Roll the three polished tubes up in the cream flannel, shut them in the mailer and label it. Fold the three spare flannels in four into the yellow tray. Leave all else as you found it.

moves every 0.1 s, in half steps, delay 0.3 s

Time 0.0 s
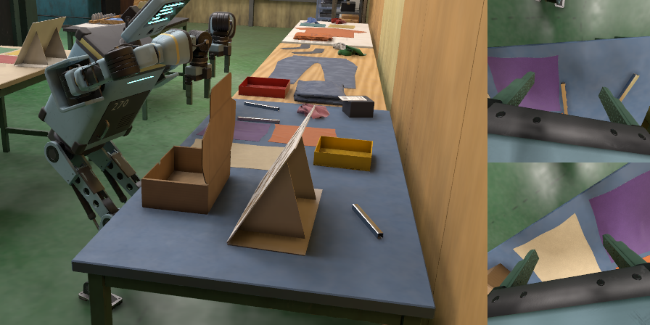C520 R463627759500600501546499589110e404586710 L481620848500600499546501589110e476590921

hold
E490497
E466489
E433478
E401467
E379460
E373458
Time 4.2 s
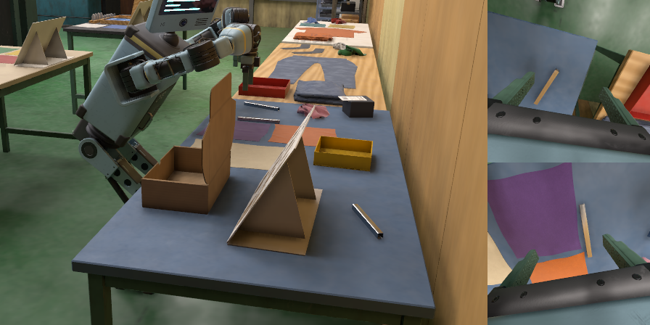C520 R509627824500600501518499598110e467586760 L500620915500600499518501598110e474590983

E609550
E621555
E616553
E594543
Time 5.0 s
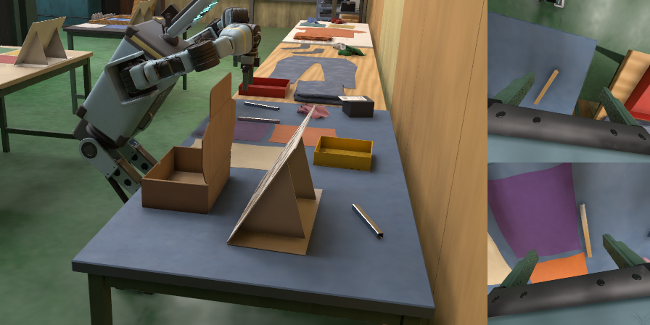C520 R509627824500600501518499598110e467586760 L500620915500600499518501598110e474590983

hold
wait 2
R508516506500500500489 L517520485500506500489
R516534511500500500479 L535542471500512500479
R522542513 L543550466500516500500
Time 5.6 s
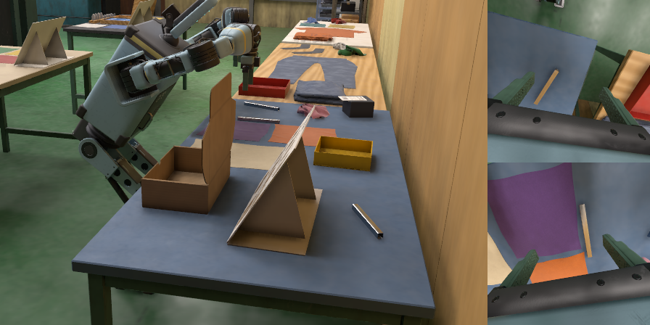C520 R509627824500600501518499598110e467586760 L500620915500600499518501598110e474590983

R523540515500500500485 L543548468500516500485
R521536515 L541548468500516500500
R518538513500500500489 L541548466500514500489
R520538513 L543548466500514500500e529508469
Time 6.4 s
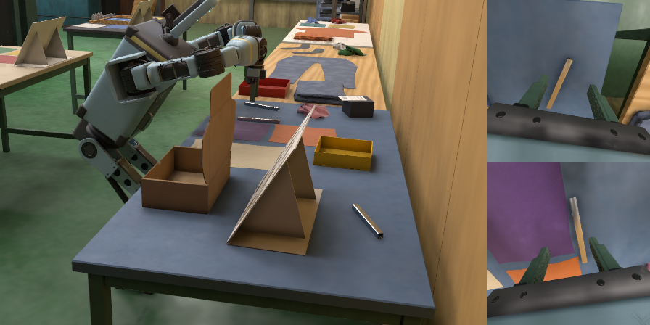C520 R518642829499600500519500598060e474595766 L517640902499600500538500593060e488596970

R518534513 L539544469500514500500
R510522508 L523526481
R502506504500500500500 L508508494500502498500
hold
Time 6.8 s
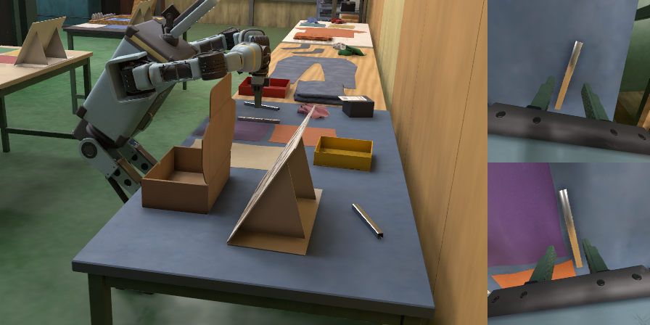C520 R522651832500600500519500598046e476598770 L526650895499600500548500588046e494600963

R500500500
R502502498500500500496 L500502500500500500496
R502512498 L502510498
R502522498500500500496 L506522498500502500492
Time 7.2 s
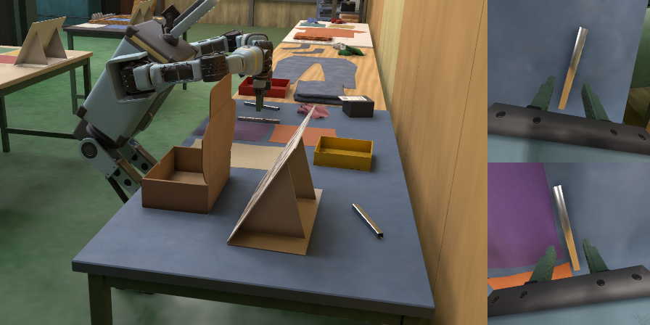C520 R523652833500600500519500598046e476599771 L528653893500600500550500587046e494601962

R502528500 L506528498
R502530500 L504528500
R500528500 L502526500498500500500
R500528500 L500528500e500508502
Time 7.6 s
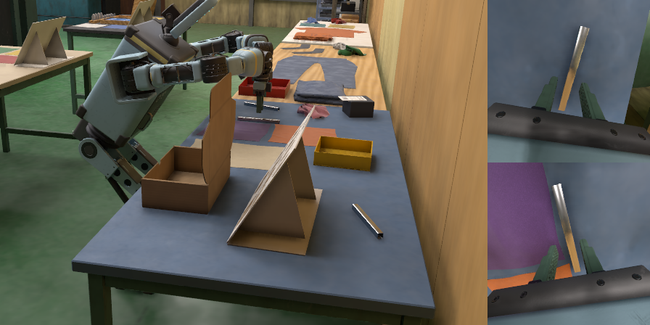C520 R523656833500600500518500598038e477601771 L528656893500600500551500586038e495603962

R500528500 L500528500e502508500
R500526500498500500497 L500524500500500500497e502508498
R500516500 L500516500
hold
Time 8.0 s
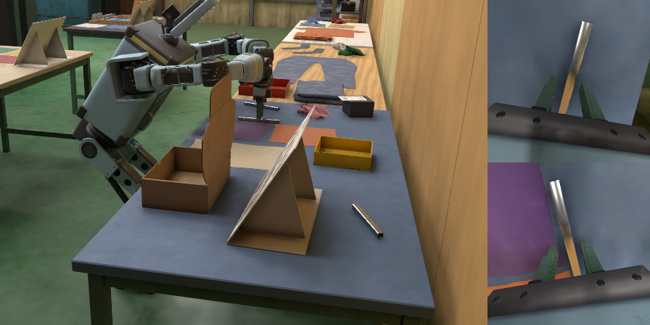C520 R523662833500600500519500598038e477605770 L529662893500600500551500586038e495605962

hold
hold
hold
R500500500500500500496 L500500500500500500496
hold
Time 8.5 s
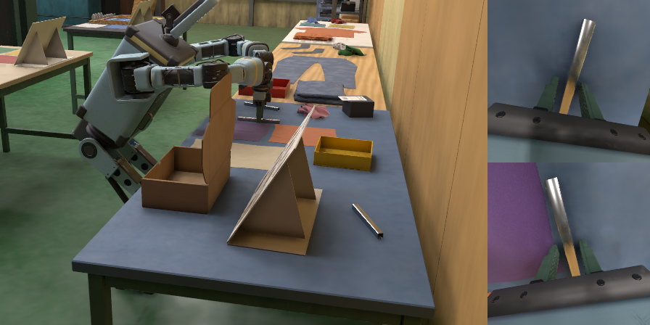C520 R523665833500600499519501598035e478606771 L529665893500600500551500586035e495606962

R500500500500500500496 L500500500500500500496
hold
R500500500500500500496 L500500500500500500496
hold
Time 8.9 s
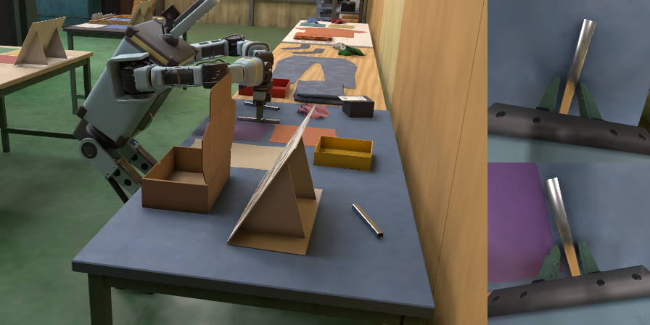C520 R523665833500600499519501598027e478606771 L529665893500600500551500586027e495606962

R500500500500500500496 L500500500500500500496
hold
R500500500500500500496 L500500500500500500496
hold
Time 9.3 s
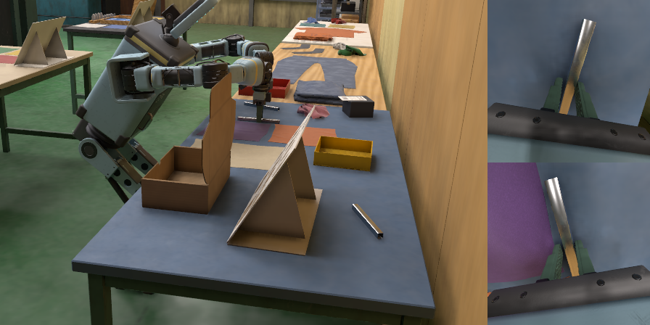C520 R523665833500600499519501598019e478606771 L529665893500600500551500586019e495606962

R500500500500500500496 L500500500500500500496
hold
R500500500500500500496
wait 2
R498478498 L498478498
R496456496e496474494 L496458498
R494450494e492468494 L492452496
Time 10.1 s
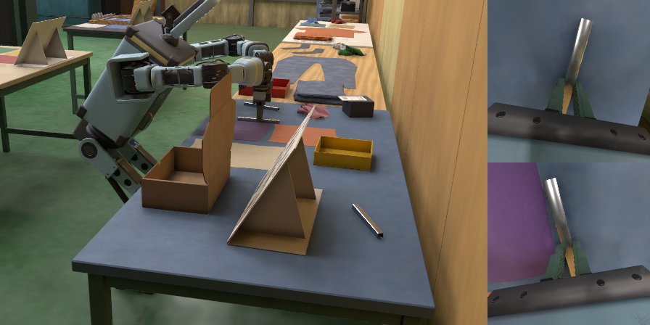C520 R523665833500600499519501598016e478606771 L529665893500600500551500586016e495606962

R492458492 L492458496
R492468490500492500500 L492466498500508500500
R492472488500482500500 L492472498500516500500
R487474484500478502500 L490476496500520500500
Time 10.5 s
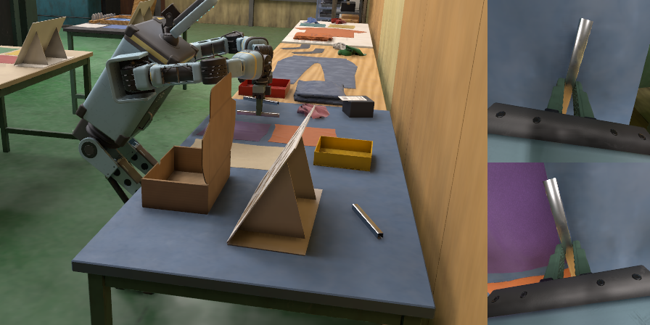C520 R522656832500600499518501598016e476600769 L527656892500600499551500586016e495601962

R485476483500476502500 L488476496502520500500
R485478479500478500500 L488476498502518500500
R483478477500478500500 L488478498500518500500
R481480475500478500500 L486480499500520500500
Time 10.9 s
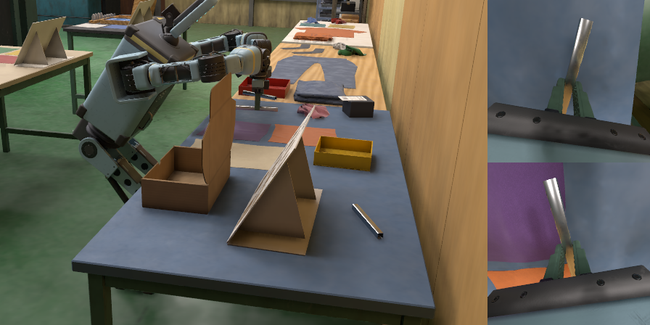C520 R520650828500600500503500600016e474598766 L525650891500600500562500578016e494599962

R479482473500478500500 L484482497500520500500
R477484469500478502500 L484484497500520502500
R475486467500478502500e477492465 L484486499500520502500
R473488465500478500500 L482488499500520500500e494488504
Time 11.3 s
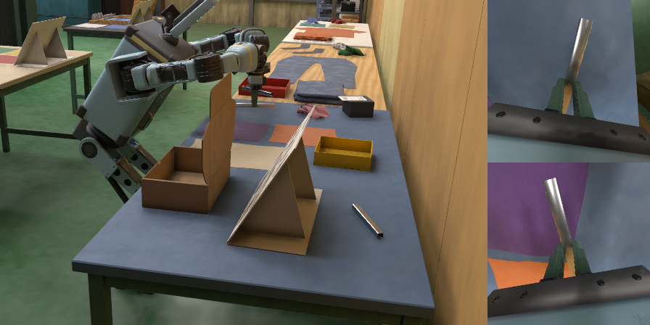C520 R516646823500600500486500599016e471597759 L522646891500600500573500568016e494598962

R471490461500478500500 L480490499500518500500e494488504
R468492459500478500500 L480492497500518500500
R471496461500478502500 L482496497500518500500
R483498475498486502500 L488498498500512500500
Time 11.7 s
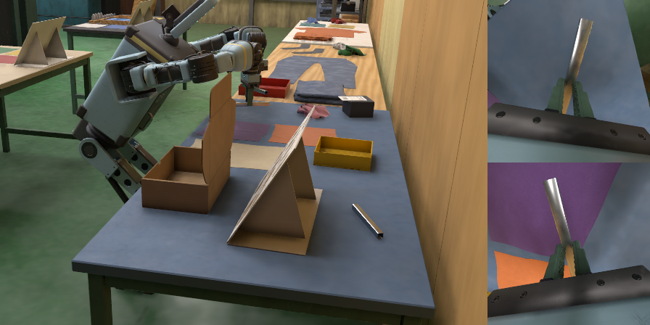C520 R510643815500600500469500595016e465596751 L518643890500600500583500556016e493596962

hold
R500500502500500500500
hold
hold
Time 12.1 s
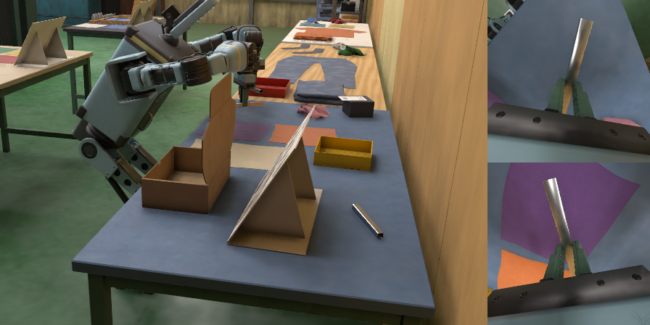C520 R506642809500600499459501591016e462597746 L516642890500600500587500548016e493596963

B500498500
B500495500
R500500498 B501491500
B502487500
B502484500
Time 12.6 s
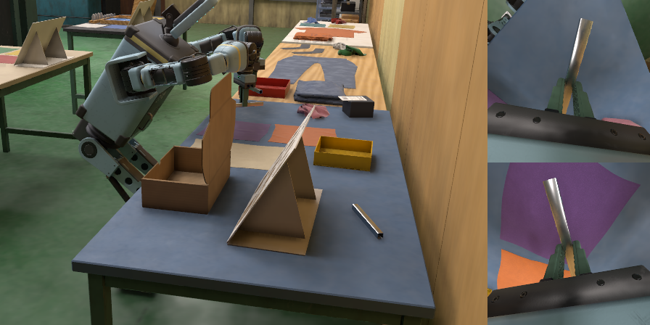C520 R506643809500600500459500591016e462597745 L516642890500600500587500549016e493596962

B502482499
B502479499
B502475500
B503472500
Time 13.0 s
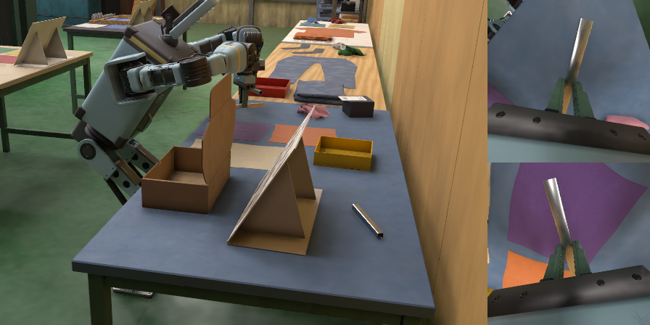C520 R505643803500600500459500591016e461597738 L515643883500600500587500549016e492596955

B503471500
B504469499
B504467499
B504465500
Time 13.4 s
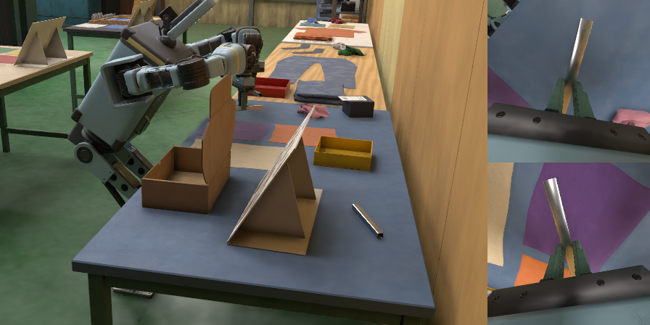C520 R504643791500600500459500591016e460597726 L514642872500600500587500549016e491596943

B504463500
B504462499
B504462499
B504463500
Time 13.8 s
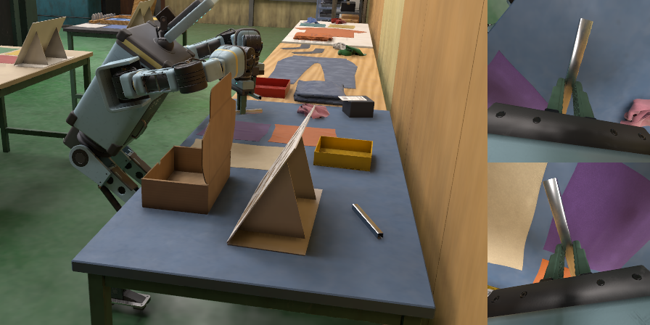C520 R503643776500600500459500591016e459597711 L513642857500600500587500548016e490596927

B504463500
B504462499
B504463499
B504464500
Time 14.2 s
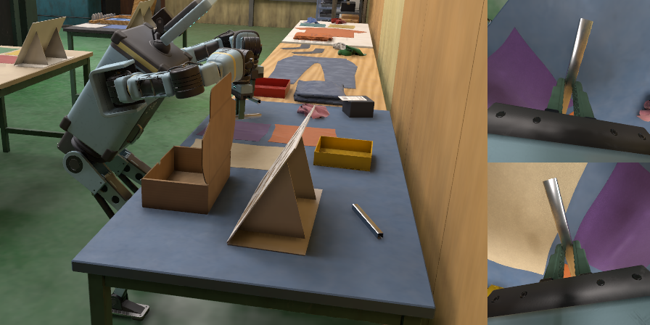C520 R501643759500600500460500591016e457597694 L512642840500600500588500548016e489596910

B504465500
B504467499
B503470499
B503472500
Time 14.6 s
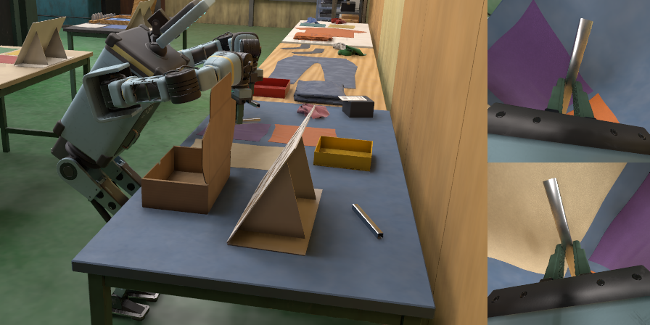C520 R500643742500600500460500592016e456597677 L510642823500600500588500548016e488596894

B503474500
B502476500
B502479499
B502483500
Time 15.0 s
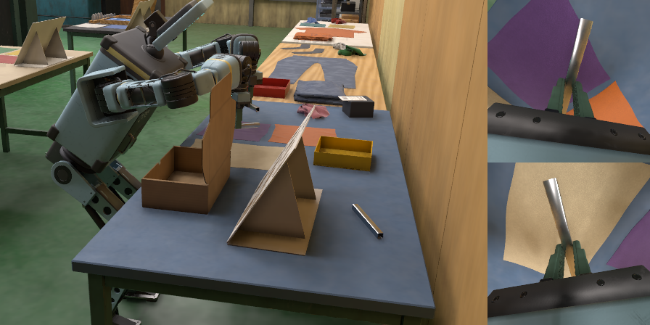C520 R499643729500600500460500592016e454597664 L509642809500600500588500548016e487596881

B502486500
B501489500
B501493500
B500497500
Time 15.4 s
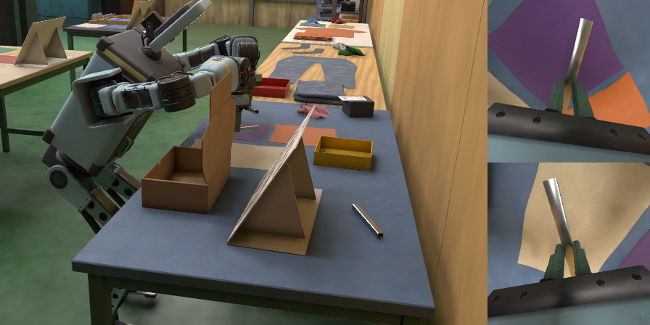C520 R498643720500600500460500592016e453597656 L509642800500600500588500548016e486596873

hold
hold
hold
hold
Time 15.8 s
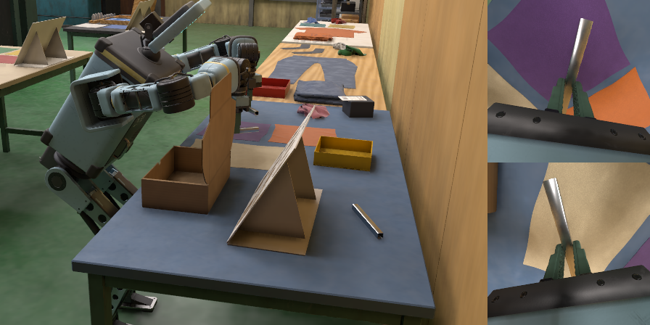C520 R498643717500600500460500592016e453597654 L508642798500600500588500548016e486596871

E497500
E480494
E451486
E422476
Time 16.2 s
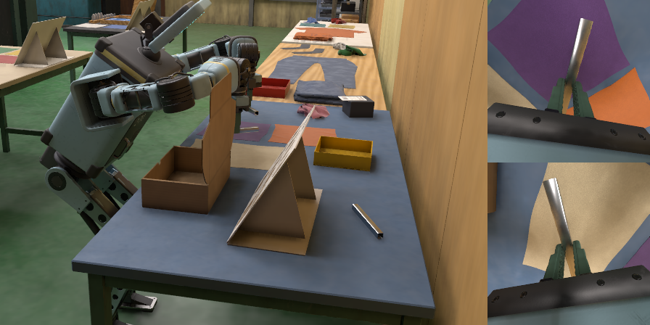C520 R498643717500600500460500592016e453597654 L508642798500600500588500548016e486596871

E405472
E410473
E436481
hold
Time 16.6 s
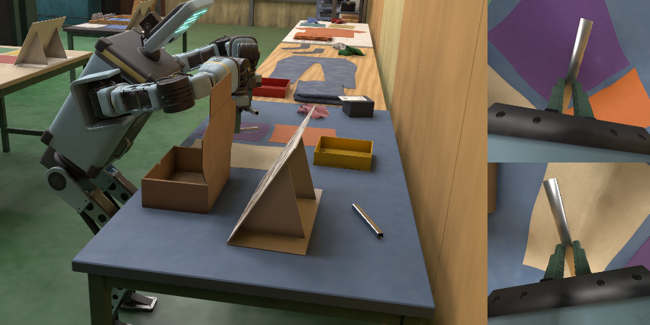C520 R498643717500600500460500592016e453597654 L508642798500600500588500548016e486596871

hold
hold
hold
hold
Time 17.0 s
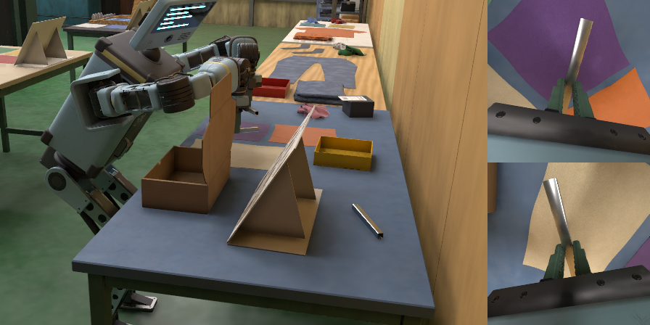C520 R498643717500600500460500592016e453597654 L508642798500600500588500548016e486596871

hold
R490500506500490500500 L497500499500506500500
R478502514500478500500 L496500498500514500500
R474502516500474500500 L493500497500516500500
R476502515500476500500 L493500497500516500500
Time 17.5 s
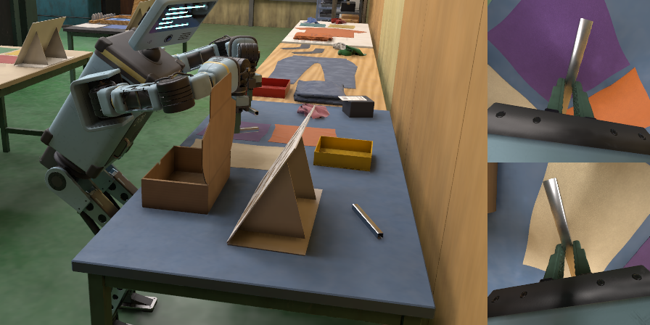C520 R497643718500600500457500590016e453597654 L508643798500600500589500546016e486596871

R478506514500476500500 L495500496500516500500
R481508514501476502500 L495502496500514500500
R481508514501476502500 L492502495500514500500
R480508512500476500500 L492502495500516500500
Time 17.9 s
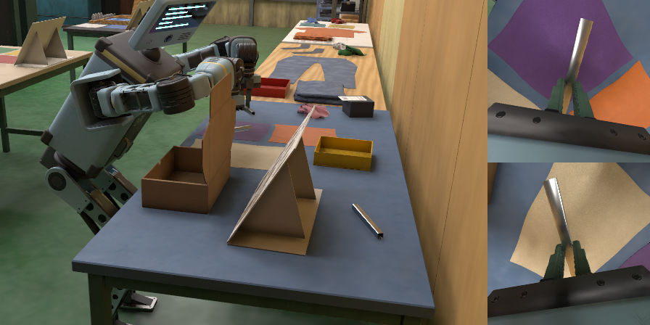C520 R492643721500600500443501582016e453598654 L507643797500600500593500536016e486597871

R481510511500476500500 L494502494500516500500
R483510510500476500500 L494504494500516500500
R483512510500474500500e501500502 L492504495500516500500
R485512509500476500500 L491504494500514500500
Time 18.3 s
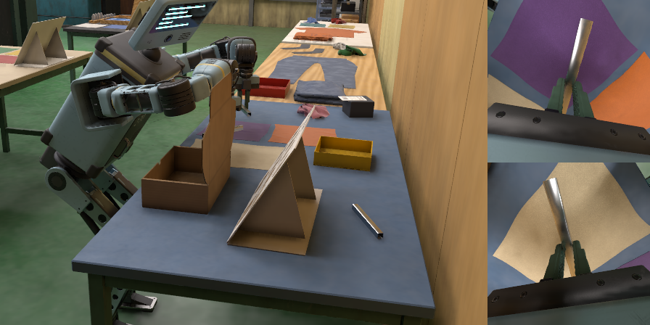C520 R487646724500600500427500568016e454600654 L506643796500600500597500524016e487597870

R484512508500476500500 L491502494500514500500
R485514509500476500500 L493502493500516500500e501494497
R486514508500476500500 L493504493500516500500
R486514508500476500500 L491504494500516500500
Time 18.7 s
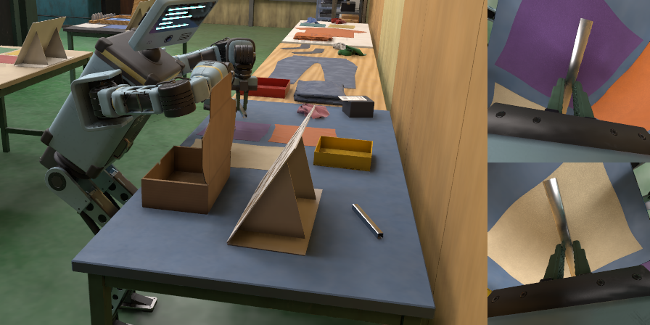C520 R484649726500600500415500553016e454600654 L504644795500600500599500512016e488598869

R487518506500478500500 L491506494500516500500
R487522506500480500500 L490506492500516500500
R487526506501482502500 L489506490500518500500
R487528506501482502500 L489508490500518500500
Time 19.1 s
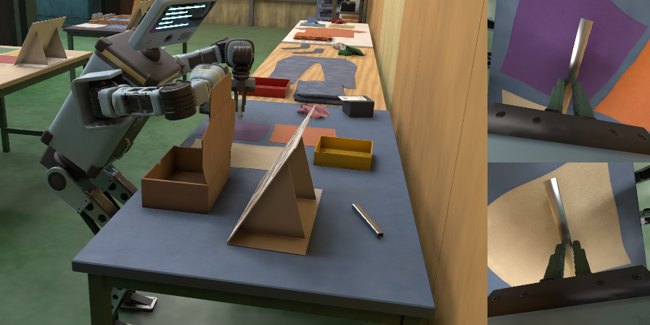C520 R481652728501600500407501536016e455603655 L502645793500600500600500500016e488598868

R491526505500482500500 L490508492498518501500
R495524503500484500500 L492506491498518501500
R498520501500490500500 L492504491500510500500
R499518498 L492504491
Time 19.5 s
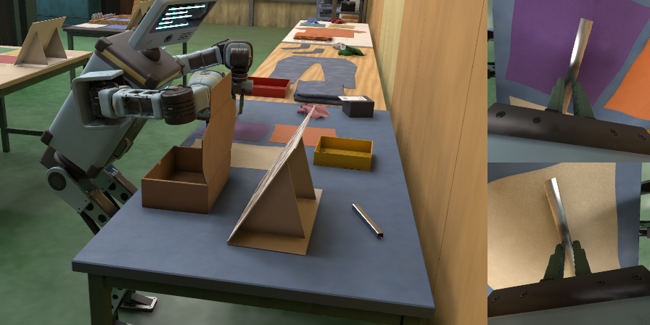C520 R478658729500600500403500523016e456607655 L500647791500600500599500486016e489599867

R499516498 L493504493
R500514500 L494504494
R501510502 L497504495
R500508500 L497502495
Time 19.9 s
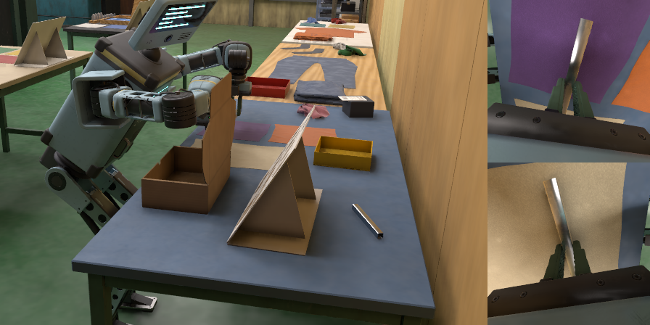C520 R478663729500600500402500518016e456609654 L498648789500600500598500481016e490600865

R500504500 L498500497
hold
hold
R500500500500500500510
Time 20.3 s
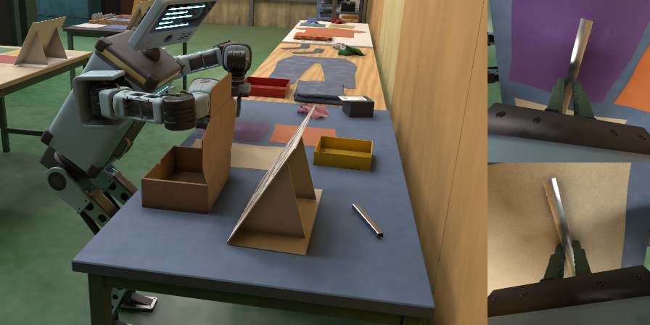C520 R478665729500600500402500519016e456610654 L498649788500600500598500482016e490600864

hold
hold
hold
hold
hold
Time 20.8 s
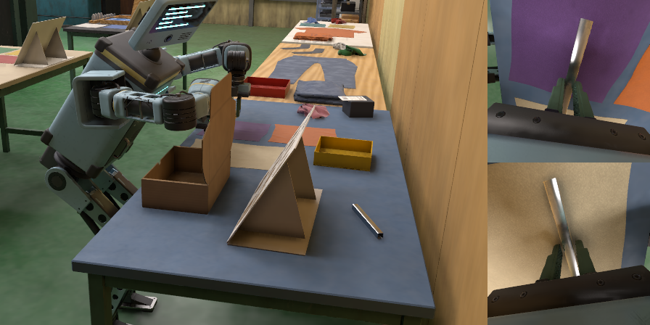C520 R478664729500600500402500519026e456610654 L498649788500600500598500482016e490600864

R500480500
R499460498500500500504e498472504
R499458498
R500468496500500500508
R498480485
R497484476500500500507
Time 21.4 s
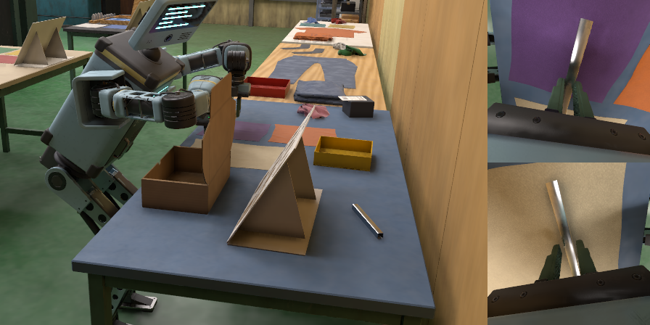C520 R478659729500600500402500518030e455606654 L498648788500600500598500482016e490599864

R492488460
R490490445500500500508
R490494434
R490494429500500500507
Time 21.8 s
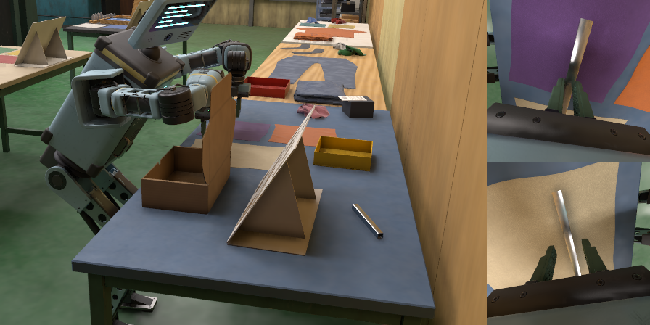C520 R477654725500600501402500518045e451605650 L498649788500600500598500482016e490599864

R489496432
R488498435498500501505e444502459
R490504438e449504466
R492508444500500500506e451508469
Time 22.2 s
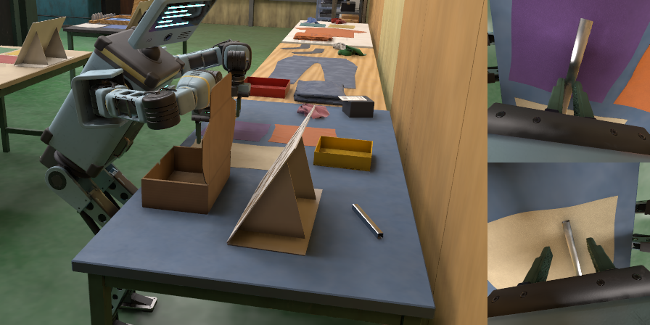C520 R475653710500600501402500518060e439607639 L498649788500600500598500482016e490599864

R491516447
R492524444500500500505
R492532444
R492532449
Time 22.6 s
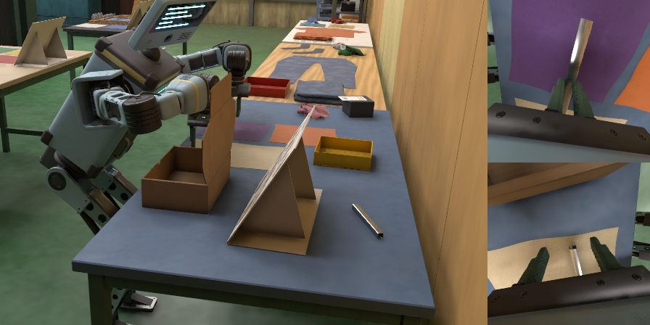C520 R473654696500600501402500519071e428608632 L498649788500600500598500482016e490600864

R496520470
hold
R500500500
hold
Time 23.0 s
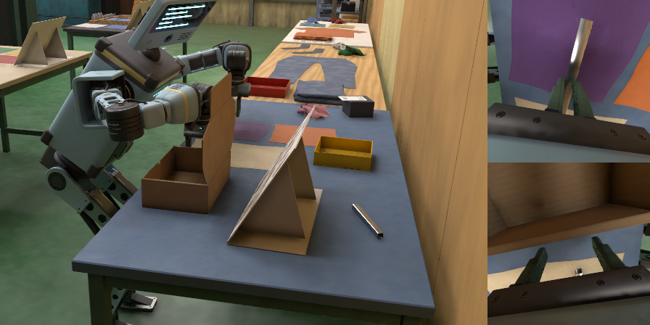C520 R471661685500600501402500519076e418612628 L498649788500600500598500482016e490600864

R501500497 L498500497
R503502489 L494502483
R504506479 L492504467
R502506473 L490504457e514494458
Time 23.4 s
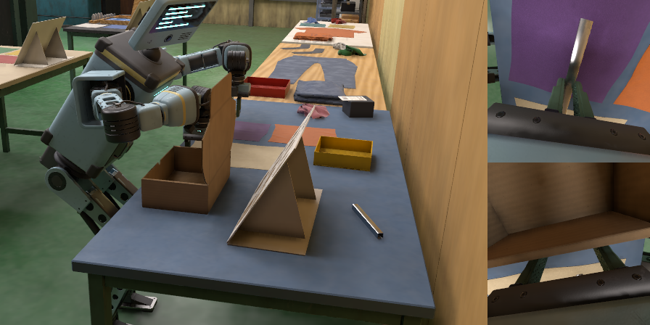C520 R471661685500600500402500518076e418612628 L498649788500600500598500482016e490600864

R500504469 L490506452e514492454
R497502464 L488506449e514492449
R493500462 L486508443e514496442
R491500459 L487510436e514500435
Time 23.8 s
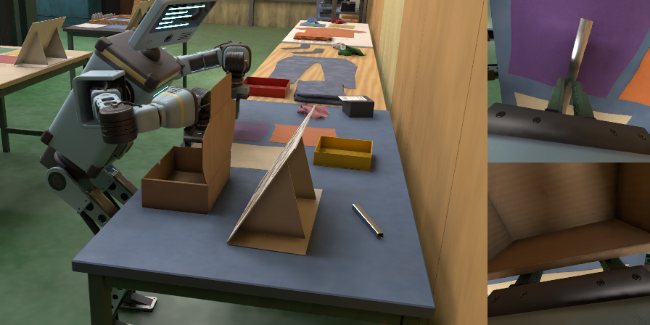C520 R472662680500600500402500518076e414613627 L496650780500600500598500482016e494599855

R492500456 L484512432e512502432
R492500453 L485512429e508498429
R490500452 L485512429
R491500454 L484510432
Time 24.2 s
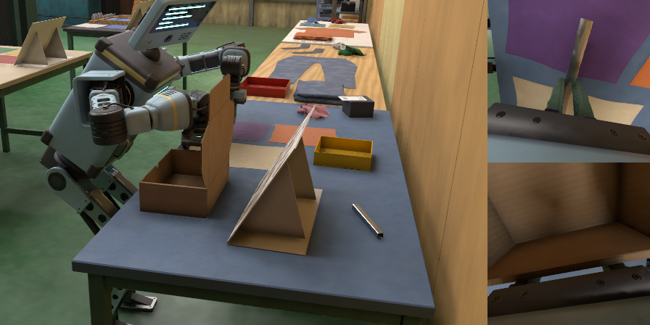C520 R470662672500600500402500518076e409613625 L493652769500600500598500482016e496599845

R491500454 L486512438
R492500456 L488510442
R491500459 L489508443
R491500459 L490508445
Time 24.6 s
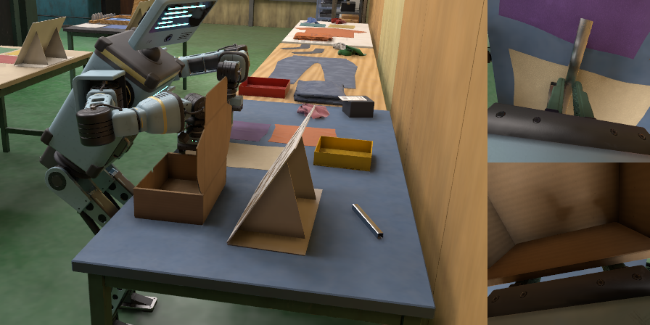C520 R468662661500600500402500518076e399614624 L490655752500600500598500481016e497599826

R493500458 L489508448
R493500458 L490508452e489496451
R492500460 L491506454
R492500460 L491506454
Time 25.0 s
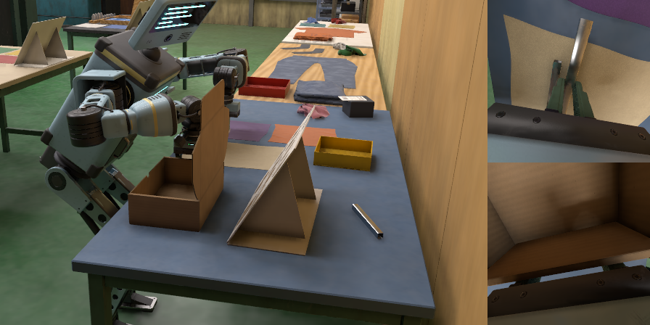C520 R466662651500600500402500518076e394615624 L487657739500600500598500482016e496601814

R493500462 L492506460
R495500477 L495504477
hold
L500500500
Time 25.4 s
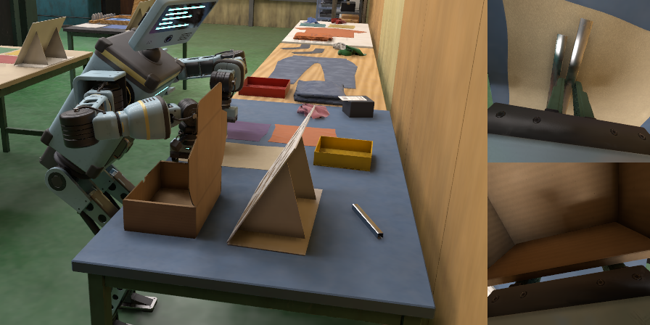C520 R465662642500600500402500518076e389615623 L485658729500600500598500481016e493601804

hold
hold
R500494504 L500506500
R499488510 L500514500
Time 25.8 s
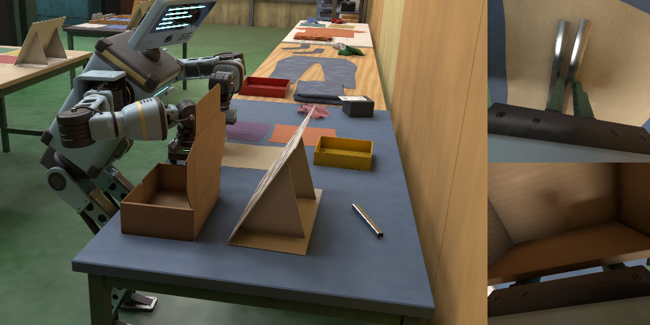C520 R464662640500600500402500519076e389615624 L485659727500600500598500481016e493602803

R498486513 L500518500
R498488513 L500516500
R498488513 L500516500
R499488510 L500516500
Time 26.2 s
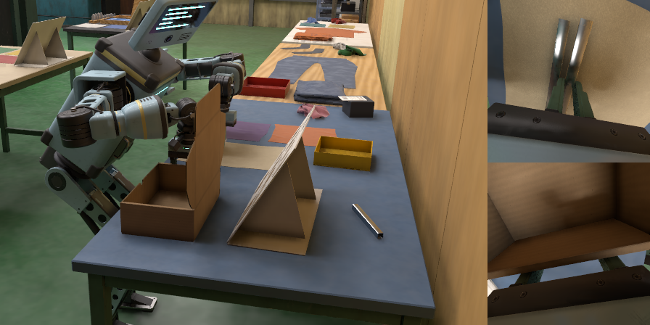C520 R464660642500600500402500518076e389615623 L485661727500600500598500481016e493603803

R499494505
hold
R502500499 L501500497
hold
